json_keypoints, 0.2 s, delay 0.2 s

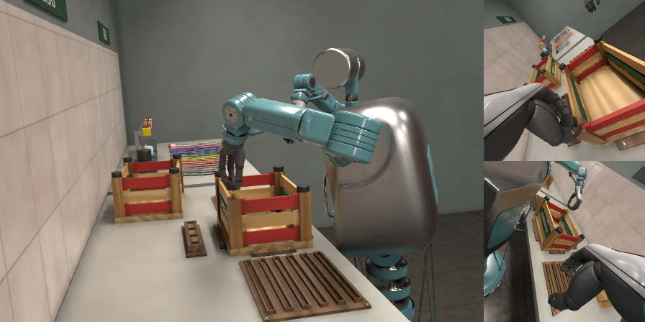R 340 -205 1071, 0 0 -100, 29 96 0, 48, tips 15 15 124, 21 78 125, 4 78 125. L 346 370 1047, 0 0 -100, -73 69 0, 27, tips 16 -24 124, 21 -65 125, 4 -67 126. Base. Camera -135 1479 1338, 37 -91 -19, -93 -37 -5
{"right": {"points": [340.3, -205.3, 1191.5, 330.2, -238.1, 1071.5, 349.9, -172.6, 1071.5], "thumb": [14.9, 15.0, 124.3], "index": [21.1, 78.4, 125.4], "middle": [3.9, 78.3, 125.5]}, "left": {"points": [346.2, 370.2, 1166.7, 329.1, 386.0, 1046.7, 363.1, 353.9, 1046.8], "thumb": [15.8, -23.8, 124.2], "index": [21.3, -64.7, 125.1], "middle": [3.7, -66.5, 125.6]}, "base": [0.0, 0.0, 0.000]}

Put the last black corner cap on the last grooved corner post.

{"right": {"points": [340.4, -205.3, 1191.5, 330.3, -238.1, 1071.5, 349.9, -172.7, 1071.4], "thumb": [14.9, 15.5, 124.2], "index": [21.1, 78.1, 125.2], "middle": [4.0, 77.8, 125.3]}, "left": {"points": [346.2, 370.3, 1160.8, 334.5, 380.7, 1040.7, 357.7, 358.9, 1040.8], "thumb": [16.5, -34.5, 122.1], "index": [20.9, -58.1, 123.4], "middle": [3.9, -62.2, 124.4]}, "base": [-0.1, 0.0, 0.000]}
